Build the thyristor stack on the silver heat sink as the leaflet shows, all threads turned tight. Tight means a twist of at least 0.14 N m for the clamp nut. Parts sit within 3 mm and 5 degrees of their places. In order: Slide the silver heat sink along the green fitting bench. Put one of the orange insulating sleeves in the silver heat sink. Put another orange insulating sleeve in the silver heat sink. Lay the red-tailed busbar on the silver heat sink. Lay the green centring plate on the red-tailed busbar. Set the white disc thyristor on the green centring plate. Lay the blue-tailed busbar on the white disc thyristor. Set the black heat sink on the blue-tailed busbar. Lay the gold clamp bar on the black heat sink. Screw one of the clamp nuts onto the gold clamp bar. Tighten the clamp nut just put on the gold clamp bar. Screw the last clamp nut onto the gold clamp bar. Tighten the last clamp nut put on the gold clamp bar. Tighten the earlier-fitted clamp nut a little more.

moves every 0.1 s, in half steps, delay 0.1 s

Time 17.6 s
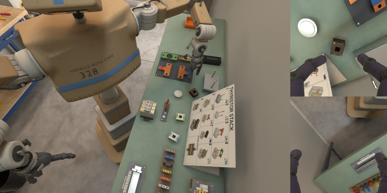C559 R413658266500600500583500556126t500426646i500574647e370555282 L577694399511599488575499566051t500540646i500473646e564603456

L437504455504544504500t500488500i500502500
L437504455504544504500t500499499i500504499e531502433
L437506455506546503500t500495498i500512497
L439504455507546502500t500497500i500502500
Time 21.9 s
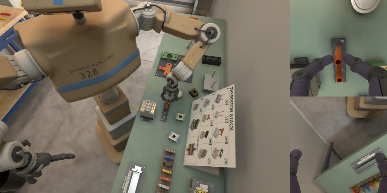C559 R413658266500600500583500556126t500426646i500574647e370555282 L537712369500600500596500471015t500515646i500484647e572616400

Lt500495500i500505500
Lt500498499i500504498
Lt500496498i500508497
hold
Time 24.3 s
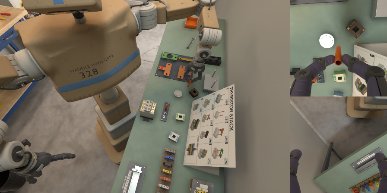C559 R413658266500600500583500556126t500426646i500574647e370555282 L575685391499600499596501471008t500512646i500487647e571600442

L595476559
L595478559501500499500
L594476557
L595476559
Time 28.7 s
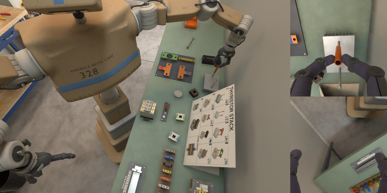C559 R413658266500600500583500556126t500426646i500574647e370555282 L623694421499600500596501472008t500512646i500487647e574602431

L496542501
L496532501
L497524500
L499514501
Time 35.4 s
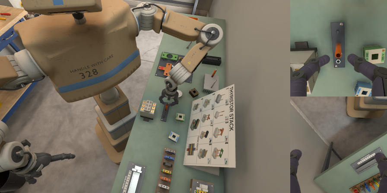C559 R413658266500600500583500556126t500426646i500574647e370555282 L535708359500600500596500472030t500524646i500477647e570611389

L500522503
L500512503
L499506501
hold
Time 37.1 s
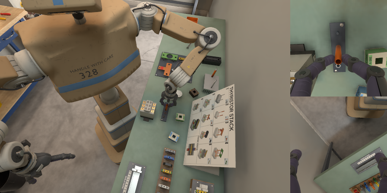C559 R413658266500600500583500556126t500426646i500574647e370555282 L535712359500600500596500472009t500513646i500487647e569614389

Li500509497
hold
hold
hold
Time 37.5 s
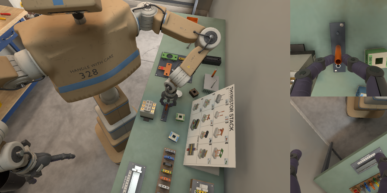C559 R413658266500600500583500556126t500426646i500574647e370555282 L535712359500600500596500472008t500512647i500487647e569614389

L500492503
L500486503
L499474501
L499464501
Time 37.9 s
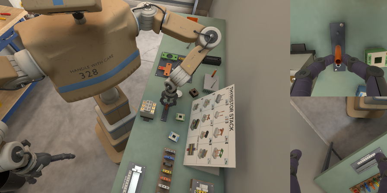C559 R413658266500600500583500556126t500426646i500574647e370555282 L535709359500600500596500472008t500512647i500487647e570612389

L503452503
L507444505
L517440512e509456519
L529442520e513452532
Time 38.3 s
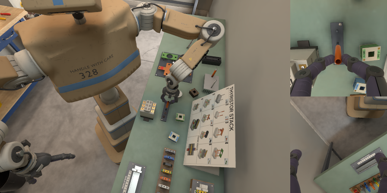C559 R413658266500600500583500556126t500426646i500574647e370555282 L536700360500600500596500472008t500512647i500487647e571607390

L547448527
L562454535
L576462544
L589468549
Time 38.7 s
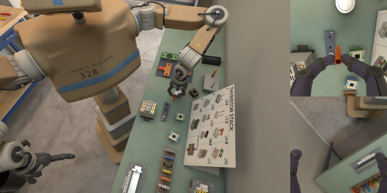C559 R413658266500600500583500556126t500426646i500574647e370555282 L549689367500600499596500472008t500512647i500487647e575598407

L597472552
L601472553
L600472555
L598474553501502499500e491486558
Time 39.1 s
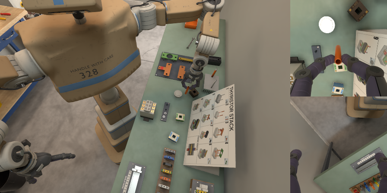C559 R413658266500600500583500556126t500426646i500574647e370555282 L567685376500600499596500472008t500512647i500487647e575597423

L601474551e491484544
L600474546
L602474545
L602474539
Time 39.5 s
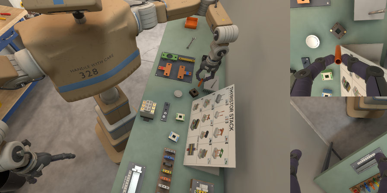C559 R413658266500600500583500556126t500426646i500574647e370555282 L591679387499600500596501471008t500512647i500487647e573595435

L598478535
L589480529
L576482523
L559484516
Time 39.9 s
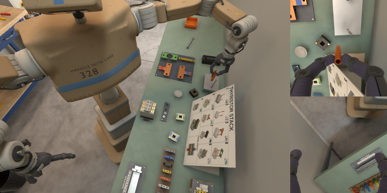C559 R413658266500600500583500556126t500426646i500574647e370555282 L609676394499600499596501471008t500512647i500487647e574594430

L541488511
L522492507
L511494503
hold
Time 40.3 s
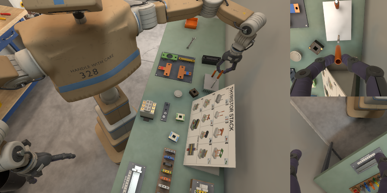C559 R413658266500600500583500556126t500426646i500574647e370555282 L616674396500600500596500471008t500512647i500487647e574593426

hold
hold
hold
L494496500
L492496500
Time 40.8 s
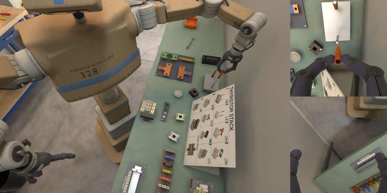C559 R413658266500600500583500556126t500426646i500574647e370555282 L616674395500600500596500471008t500512647i500487647e574593426

hold
L494496500
hold
hold
L497502503
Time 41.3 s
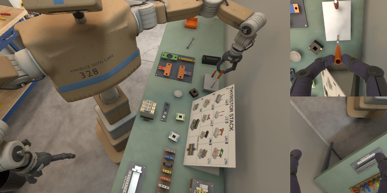C559 R413658266500600500583500556126t500426646i500574647e370555282 L616674395500600500596500471008t500512647i500487647e574593426

L497506506
L497512508
L497516508
L497516506
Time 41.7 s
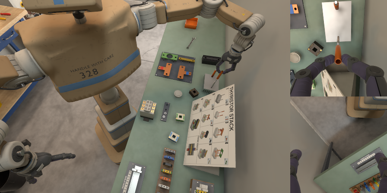C559 R413658266500600500583500556126t500426646i500574647e370555282 L616677396500600500596500471008t500512647i500487647e574594427

L497514503
L497514503499500501500
L499512501
L497510500
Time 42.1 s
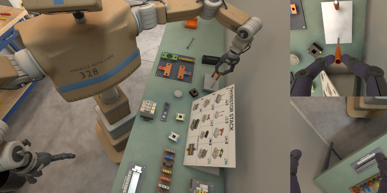C559 R413658266500600500583500556126t500426646i500574647e370555282 L616681397499600500596501471008t500512647i500487647e575596426

L496508501
L496504501
L496502501
hold
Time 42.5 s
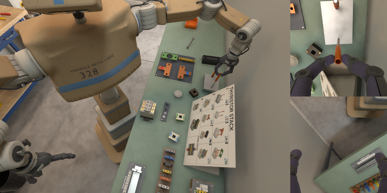C559 R413658266500600500583500556126t500426646i500574647e370555282 L616683397499600500596501471008t500512647i500487647e575596426

hold
hold
L497502500
L497510500
L496522501
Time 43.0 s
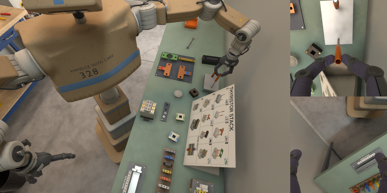C559 R413658266500600500583500556126t500426646i500574647e370555282 L616684397499600500596501471008t500512647i500487647e575597426

L496534501
L496546501t500493497i500508498e503516486
L497550503e503518483
L496548501e502526485
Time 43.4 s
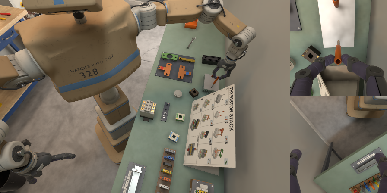C559 R413658266500600500583500556126t500426646i500574647e370555282 L616694397499600500596501471009t500511646i500486648e575600424

L496542501
L496536501
L496524501
L497512500
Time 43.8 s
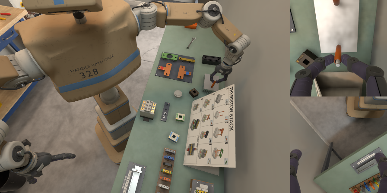C559 R413658266500600500583500556126t500426646i500574647e370555282 L616702397499600500596501471008t500511646i500486648e575605422

L497506500
L497500500
hold
hold
Lt500496498i500507497
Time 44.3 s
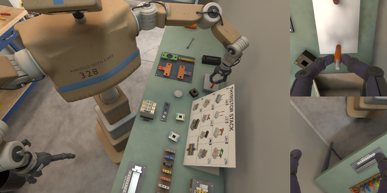C559 R413658266500600500583500556126t500426646i500574647e370555282 L616703397499600500596501471008t500511646i500486648e575605421

Lt500499499i500503499
Lt500501500i500499500
Lt500503500i500496500
Lt500505500i500494500
Lt500512500i500489499
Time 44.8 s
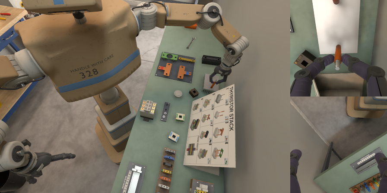C559 R413658266500600500583500556126t500426646i500574647e370555282 L616703397499600500596501471013t500514646i500484648e575606421

Lt500509500i500493499
hold
hold
Li500501500
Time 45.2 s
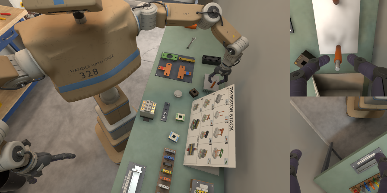C559 R413658266500600500583500556126t500426646i500574647e370555282 L616703397499600500596501471030t500524646i500477647e575606421

hold
L496492501
L496486501
L497476500
L497466500t500505500i500494500
L494456503t500517500i500483500
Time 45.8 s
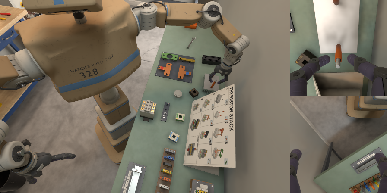C559 R413658266500600500583500556126t500426646i500574647e370555282 L616700397499600500596500471030t500524646i500477647e575604423

L490452507t500528500i500472500
L480456511t500535500i500464500
L472460517t500525499i500473499
L462470524
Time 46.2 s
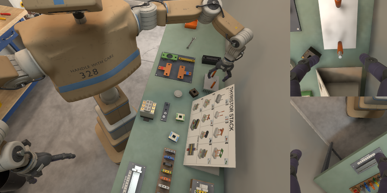C559 R413658266500600500583500556126t500426646i500574647e370555282 L614693398500600499596500471083t500551647i500451648e575600427

L454482529
L443496536
L438504541500500500500
L435510544
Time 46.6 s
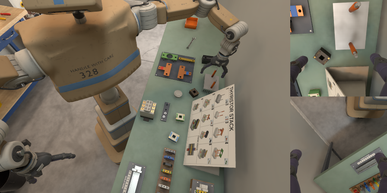C559 R413658266500600500583500556126t500426646i500574647e370555282 L606689403500600500596500471111t500564646i500436647e572600440

L435514544
L432516544
L435518541
L433520543
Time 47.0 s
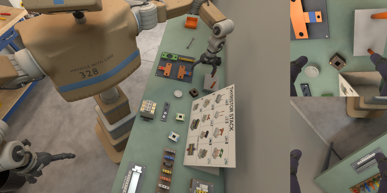C559 R413658266500600500583500556126t500426646i500574647e370555282 L591693413500600500596500471112t500564646i500436646e563604456

L435520544
L435518544
L436518543e466496540
L438518541e466494534
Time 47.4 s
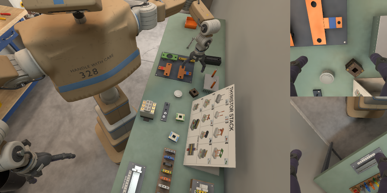C559 R413658266500600500583500556126t500426646i500574647e370555282 L578698422500600499596500471112t500564646i500436646e555605466

L436520543e462496535
L435520541500500500500e456500541
L435518544e453500538
L436518543e450500538
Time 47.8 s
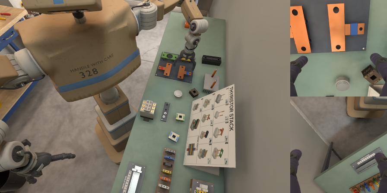C559 R413658266500600500583500556126t500426646i500574647e370555282 L565703431500600500596500471112t500564646i500436646e546605474

L436520543e451500532
L438520541e446500533
L436520543
L440516539
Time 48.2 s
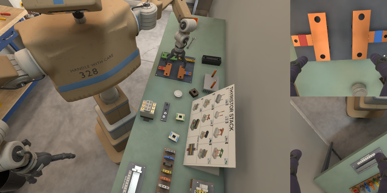C559 R413658266500600500583500556126t500426646i500574647e370555282 L552707440500600500596500471112t500564646i500436646e535605481

L446516536
L455512531
L464508523
L475506517e467504511
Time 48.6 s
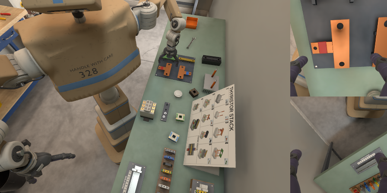C559 R413658266500600500583500556126t500426646i500574647e370555282 L542711447500600500596500471112t500564646i500436646e525604485

L483504511
L491500505
hold
L499498501
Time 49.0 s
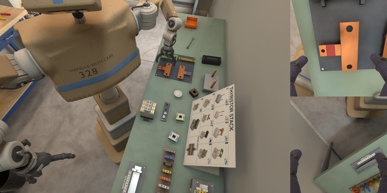C559 R413658266500600500583500556126t500426646i500574647e370555282 L539712449500600500596500471112t500564646i500436646e522605486

hold
hold
hold
L499498501
L501498501
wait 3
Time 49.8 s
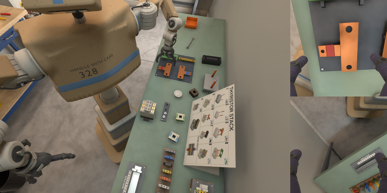C559 R413658266500600500583500556126t500426646i500574647e370555282 L540712449500600500596500471112t500564646i500436646e522605486

L497504500
L497510500501498499500
L497520497
L497530497
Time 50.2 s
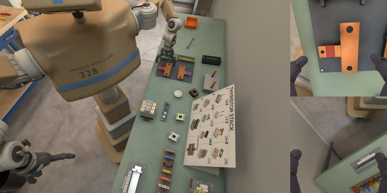C559 R413658266500600500583500556126t500426646i500574647e370555282 L540713449500600501596500472112t500564646i500436646e523606486

L497536497e493538498
L499538499e466562499
L497534500e449570498
L494526500e451560497
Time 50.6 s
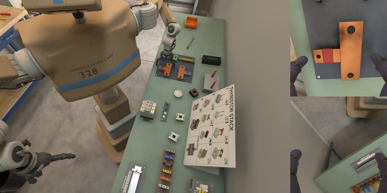C559 R413658266500600500583500556126t500426646i500574647e370555282 L540721448500600501596500472112t500564646i500436646e521614485

L496516498e472536496
L497508500
L499502501
hold
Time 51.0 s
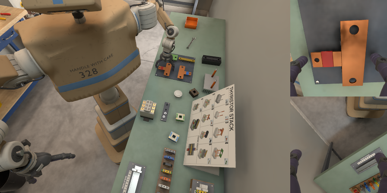C559 R413658266500600500583500556126t500426646i500574647e370555282 L539725448500600501596500472112t500564646i500436646e514623485

hold
Lt500494500i500505500
hold
Lt500495500i500505500
Lt500498500i500506500
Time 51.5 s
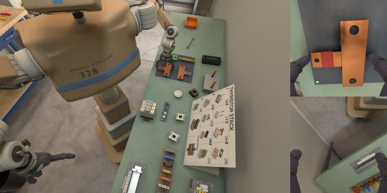C559 R413658266500600500583500556126t500426646i500574647e370555282 L539725448500600501596500472102t500559646i500441646e514623485

Li500506500
Lt500498500i500506500
Lt500497500i500506500
Lt500496500i500500501
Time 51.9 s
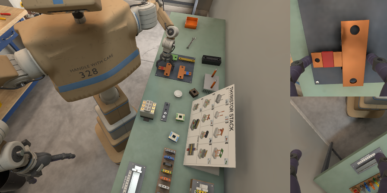C559 R413658266500600500583500556126t500426646i500574647e370555282 L539725448501600501596500472093t500557646i500447646e514623485

Lt500500501i500501500
Lt500498501i500507501
Lt500495501i500514500
Lt500493500
Lt500492500
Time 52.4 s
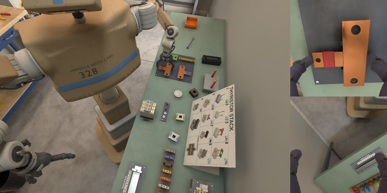C559 R413658266500600500583500556126t500426646i500574647e370555282 L539725448500600501596500472090t500556646i500449647e514623485

Lt500491500
hold
Lt500492500i500511500
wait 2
L499494501
L499488501e510486502
L500480500e515476505
L503472500e521468505
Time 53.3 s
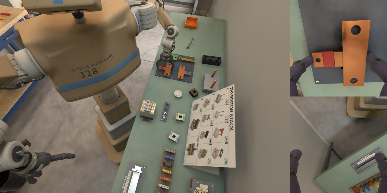C559 R413658266500600500583500556126t500426646i500574647e370555282 L539724448500600501596500472090t500556646i500449647e516620485

L510464496
L519460491
L534456487
L550454481
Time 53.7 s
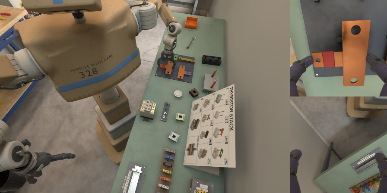C559 R413658266500600500583500556126t500426646i500574647e370555282 L542717446501600501596500472090t500556646i500449647e522614485

L569456474499500501500
L582458468e573484473
L592458464e578488463
L598458461e582478456
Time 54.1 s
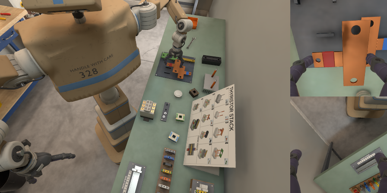C559 R413658266500600500583500556126t500426646i500574647e370555282 L557708441500600500596500472090t500556646i500449647e537610480

L599460460e581478449
L598460461e574472448
L598460461
L596460460
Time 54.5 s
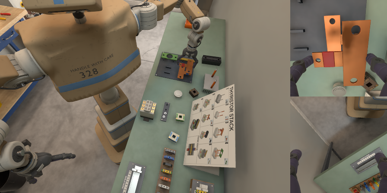C559 R413658266500600500583500556126t500426646i500574647e370555282 L579700432499600500596501472090t500556646i500449647e553605469

L589464464
L579466468499502499500
L565472473
L549476479
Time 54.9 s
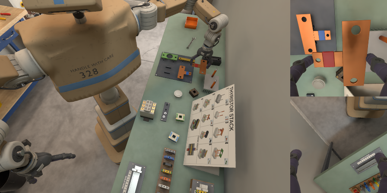C559 R413658266500600500583500556126t500426646i500574647e370555282 L597694425499600499596501471090t500556646i500449647e562603458

L534482487
L520488492
L507494496
L500496500
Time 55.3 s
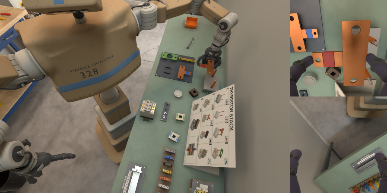C559 R413658266500600500583500556126t500426646i500574647e370555282 L604691422499600499596500471090t500556646i500449647e565603453

hold
hold
hold
hold
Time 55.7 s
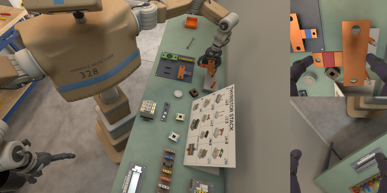C559 R413658266500600500583500556126t500426646i500574647e370555282 L604691422500600499596500471090t500556646i500449647e565603453

hold
L496494501
hold
hold
